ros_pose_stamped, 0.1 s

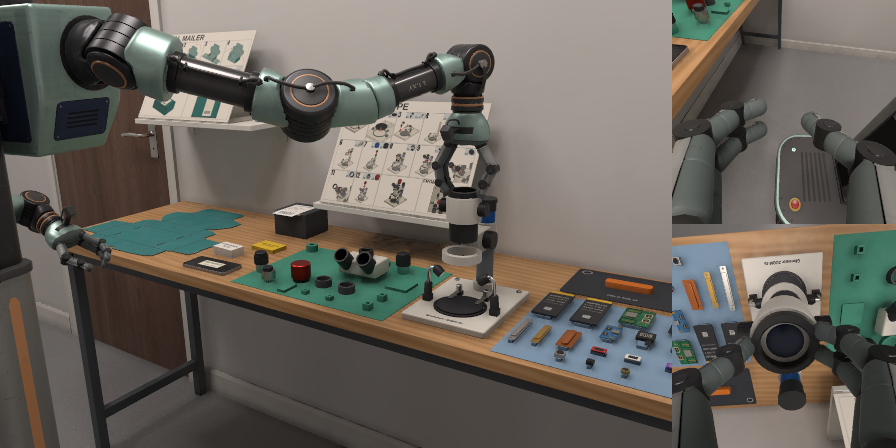R 442 -718 261, 0 1 -100, 14 99 1, 50, tips 0 -34 145, 12 33 146, -12 33 147. L 218 91 66, 0 -88 -47, -100 0 0, 30, tips 0 24 145, 12 -23 146, -12 -23 146. Base. Camera -714 -1093 532, 84 48 -27, 49 -87 -3
right_pose: {position: {x: 0.4419, y: -0.7175, z: 0.2612}, orientation: {x: 0.069, y: 0.998, z: 0.006, w: 0.002}}
right_gripper: {position: 0.0499}
right_thumb: {thumb_x: 0.0000, thumb_y: -0.0339, thumb_z: 0.1448}
right_index: {index_x: 0.0115, index_y: 0.0326, index_z: 0.1463}
right_middle: {middle_x: -0.0115, middle_y: 0.0334, middle_z: 0.1466}
left_pose: {position: {x: 0.2185, y: 0.0911, z: 0.0660}, orientation: {x: 0.604, y: -0.608, z: 0.364, w: 0.365}}
left_gripper: {position: 0.0296}
left_thumb: {thumb_x: 0.0000, thumb_y: 0.0240, thumb_z: 0.1452}
left_index: {index_x: 0.0115, index_y: -0.0229, index_z: 0.1465}
left_middle: {middle_x: -0.0115, middle_y: -0.0227, middle_z: 0.1464}
base: {forward: 0.0000, left: 0.0000, turn_left: 0.000}

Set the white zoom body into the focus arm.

right_pose: {position: {x: 0.4416, y: -0.7164, z: 0.2575}, orientation: {x: 0.070, y: 0.998, z: 0.004, w: 0.002}}
right_gripper: {position: 0.0354}
right_thumb: {thumb_x: 0.0000, thumb_y: 0.0035, thumb_z: 0.1294}
right_index: {index_x: 0.0115, index_y: 0.0018, index_z: 0.1363}
right_middle: {middle_x: -0.0115, middle_y: 0.0014, middle_z: 0.1357}
left_pose: {position: {x: 0.2181, y: 0.0917, z: 0.0660}, orientation: {x: 0.604, y: -0.607, z: 0.365, w: 0.365}}
left_gripper: {position: 0.0303}
left_thumb: {thumb_x: 0.0000, thumb_y: 0.0237, thumb_z: 0.1451}
left_index: {index_x: 0.0115, index_y: -0.0226, index_z: 0.1465}
left_middle: {middle_x: -0.0115, middle_y: -0.0233, middle_z: 0.1472}
